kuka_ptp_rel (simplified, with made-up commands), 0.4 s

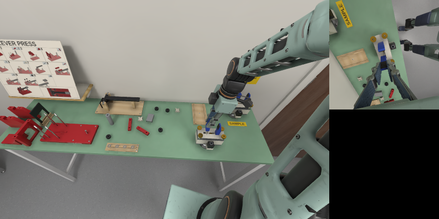R joints 16 15 24 124 -1 43 -94, 403 62 182, -2 9 -100, -98 -20 1, 19. Torso joints 430. Base. Camera -7 157 712, 61 18 -77, 29 -96 0

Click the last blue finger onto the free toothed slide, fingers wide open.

PTP_REL {A1 -0.20, A2 0.45, A3 -0.07, A4 -0.63, A5 -0.23, A6 0.21, A7 0.27}
GRIP(10.0)
